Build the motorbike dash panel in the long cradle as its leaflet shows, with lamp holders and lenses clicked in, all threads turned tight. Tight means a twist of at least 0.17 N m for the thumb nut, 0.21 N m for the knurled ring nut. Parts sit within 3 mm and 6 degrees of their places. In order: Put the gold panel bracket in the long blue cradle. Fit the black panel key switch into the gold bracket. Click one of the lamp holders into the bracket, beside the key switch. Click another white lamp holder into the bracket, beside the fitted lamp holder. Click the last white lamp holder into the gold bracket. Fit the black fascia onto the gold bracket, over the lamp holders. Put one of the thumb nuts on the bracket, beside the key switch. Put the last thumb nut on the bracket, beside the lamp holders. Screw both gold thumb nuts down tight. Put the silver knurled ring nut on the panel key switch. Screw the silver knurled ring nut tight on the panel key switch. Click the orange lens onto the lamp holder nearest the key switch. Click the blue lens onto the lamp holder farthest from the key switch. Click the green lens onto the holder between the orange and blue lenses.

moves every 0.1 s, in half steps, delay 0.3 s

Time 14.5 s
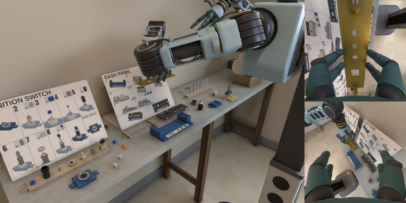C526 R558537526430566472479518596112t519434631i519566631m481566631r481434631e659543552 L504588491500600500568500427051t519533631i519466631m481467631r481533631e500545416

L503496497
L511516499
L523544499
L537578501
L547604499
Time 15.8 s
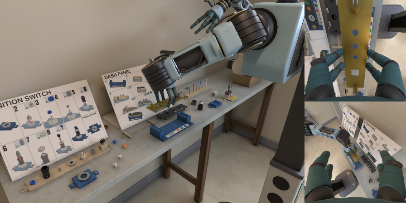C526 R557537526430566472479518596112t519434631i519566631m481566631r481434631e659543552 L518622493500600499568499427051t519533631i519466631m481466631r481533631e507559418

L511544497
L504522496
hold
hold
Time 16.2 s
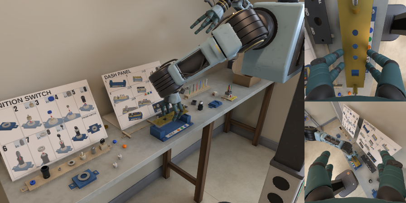C526 R558537526430566472479518596112t519434631i519566631m481566631r481434631e659543552 L525641493500600499568499427051t519533631i519466631m481466631r481533631e512566420

L501496499
hold
hold
L500500500
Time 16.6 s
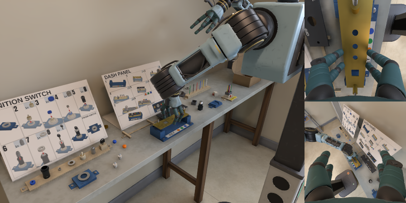C526 R557537526430566472479518596112t519434631i519566631m481566631r481434631e659543552 L525644493500600500568500427051t519533631i519466631m481467631r481533631e513567421

L497504500500498500500
L499506499
L500506500
L501504499
L501504499
hold
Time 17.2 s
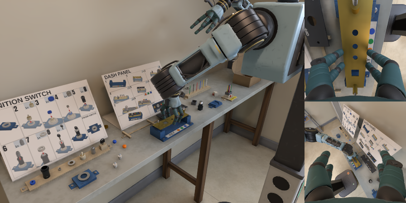C526 R558537526430566472479518596112t519434631i519566631m481566631r481434631e659543552 L525645493500600499569500427051t519533631i519466631m481466631r481533631e514567421

L501502499
hold
hold
hold
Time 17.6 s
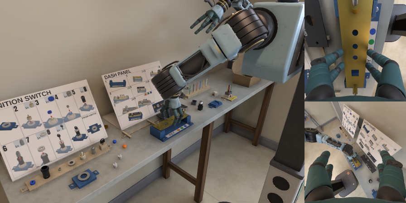C526 R558537526430566472479518596112t519434631i519566631m481566631r481434631e659543552 L525646493500600499569500427051t519533631i519466631m481467631r481533631e514568421

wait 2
L500498497
L500500497
L500502497
L501502499
L501502499
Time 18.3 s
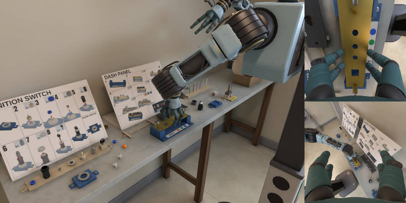C526 R558537526430566472479518596112t519434631i519566631m481566631r481434631e659543552 L525647493500600500569500427051t519533631i519466631m481467631r481533631e514568421

L501502499
hold
L500502497
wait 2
L501504496496500502500
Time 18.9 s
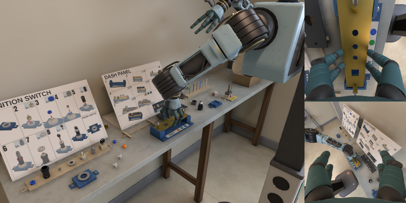C526 R558537526430566472479518596112t519434631i519566631m481566631r481434631e659543552 L525647493500600500569500427050t519533631i519466631m481467631r481533631e514568422

L503506494493500505500
hold
hold
L503500497
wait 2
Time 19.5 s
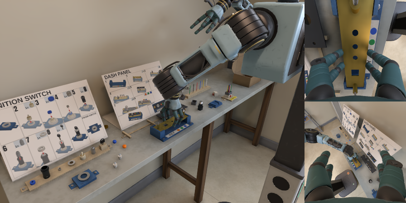C526 R558537527430566472479518596112t519434631i519566631m481566631r481434631e659543552 L525648493498600497569499428050t519533631i519466631m481467631r481533631e515568423

L501500499
L499500501
hold
hold
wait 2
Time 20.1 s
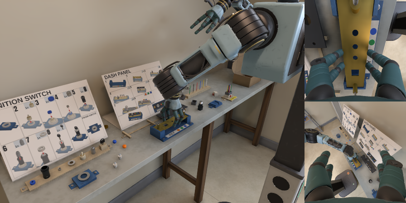C526 R558537526430566472479518596112t519434631i519566631m481566631r481434631e659543552 L525648493498600497569499427051t519533631i519466631m481467631r481533631e515568423

L500500494
hold
hold
hold
hold
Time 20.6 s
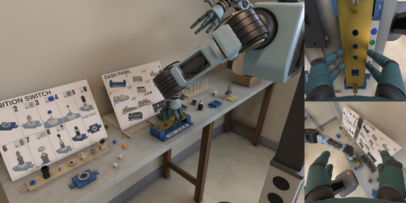C526 R558537526430566472479518596112t519434631i519566631m481566631r481434631e659543552 L525648493498600497569499427051t519533631i519466631m481467631r481533631e515568423

L501500499
L503500500
L504500501
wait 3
L500500494
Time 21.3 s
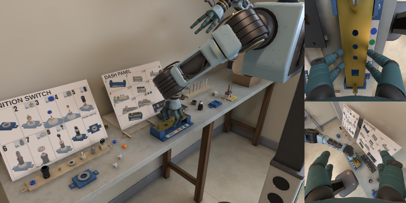C526 R558537526430566472479518596112t519434631i519566631m481566631r481434631e659543552 L525648493498600497569499428051t519533631i519466631m481467631r481533631e515568423

L500500492
hold
hold
hold
L500500497
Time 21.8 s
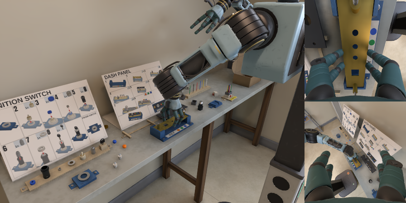C526 R558537526430566472479518596112t519434631i519566631m481566631r481434631e659543552 L525648493498600497569499427051t519533631i519466631m481467631r481533631e515568423

L497500500
hold
hold
hold
L500500500
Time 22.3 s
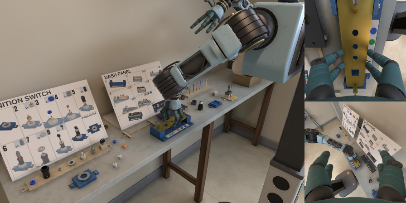C526 R558537526430566472479518596112t519434631i519566631m481566631r481434631e659543552 L525648493498600497569499427050t519533631i519466631m481467631r481533631e515568423

L503500500
L504500501
hold
hold
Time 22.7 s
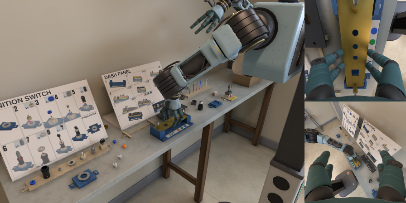C526 R558537526430566472479518596112t519434631i519566631m481566631r481434631e659543552 L525648493498600497569499427051t519533631i519466631m481467631r481533631e515568423

hold
L503500497
L504500496
hold
L504500496
hold
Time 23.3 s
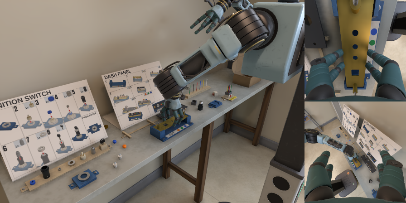C526 R557537526430566472479518596112t519434631i519566631m481566631r481434631e659543552 L525648494498600497569499428051t519533631i519466631m481467631r481533631e515568423

hold
L503496497
L503490497
L503486497
L503486497
L503488497
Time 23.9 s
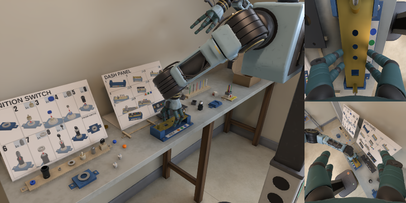C526 R557537526430566472479518596112t519434631i519566631m481566631r481434631e659543552 L526648493498600497569499428051t519533631i519466631m481467631r481533631e515568423

hold
hold
hold
L501496499499502499500
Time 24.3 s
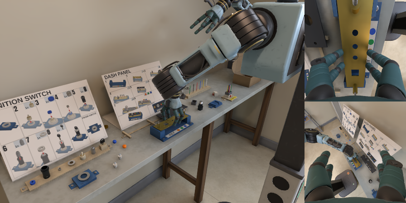C526 R557537527430566472479518596112t519434631i519566631m481566631r481434631e659543552 L526646493498600497569499428051t519533631i519466631m481467631r481533631e515568422

hold
hold
hold
L501498499501500501500
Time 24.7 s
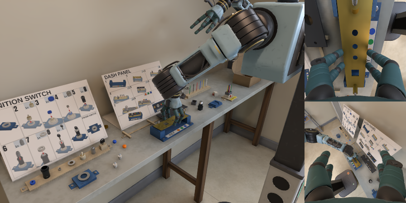C526 R557537526430566472479518596112t519434631i519566631m481566631r481434631e659543552 L526646493498600497569499428051t519533631i519466631m481467631r481533631e515568423

L500498500503500500500
L500500500
L500500497
L500502497
L501502499
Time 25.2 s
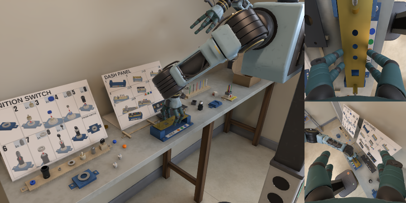C526 R557537526430566472479518596112t519434631i519566631m481566631r481434631e659543552 L526646493498600497569499427051t519533631i519466631m481467631r481533631e515568423

L501502499
hold
hold
hold
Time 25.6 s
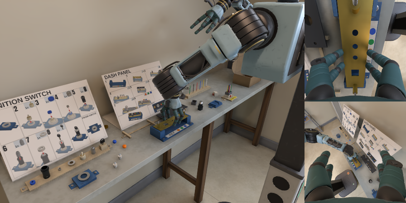C526 R558537526430566472479518596112t519434631i519566631m481566631r481434631e659543552 L525647493499600497569499427051t519533631i519466631m481467631r481533631e515568423

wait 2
L501500499
hold
L501502499
hold
L501502499
